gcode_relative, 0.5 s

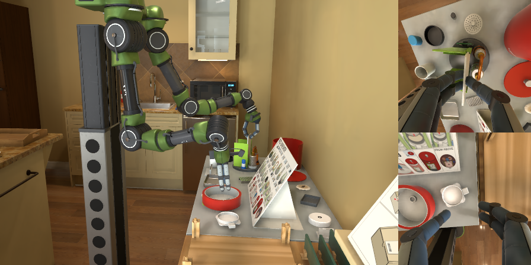R 462 -270 182, 14 -2 -99, 3 -100 2, 51, tips 0 -35 145, 12 33 146, -12 34 147. L 577 452 193, -12 4 -99, 95 -27 -13, 0, tips 0 8 145, 12 -7 146, -12 -6 147. Base. Camera 492 -1452 656, -11 97 -23, 99 11 1

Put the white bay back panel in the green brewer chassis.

T1 G91 G1 X0.0 Y0.0 Z0.0 A0.0 B0.0 C0.0 S50.9
T2 G91 G1 X0.0 Y-0.5 Z-34.2
